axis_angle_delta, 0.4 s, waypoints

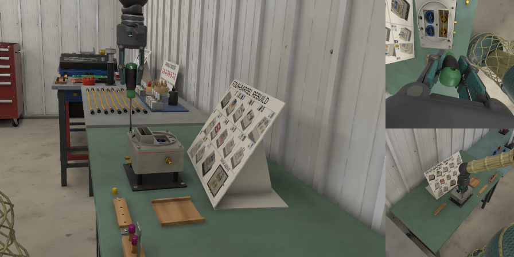R 594 138 274, -1 0 -100, -95 -32 1, 31. Base. Camera 1010 -857 413, -21 94 -26, 97 24 6

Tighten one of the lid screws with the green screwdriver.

position: 0.3 0.1 -0.1; rotation: -0.02 -0.01 -1.00 39.3; gripper: 0.0
base: 0.0 0.0 0.0
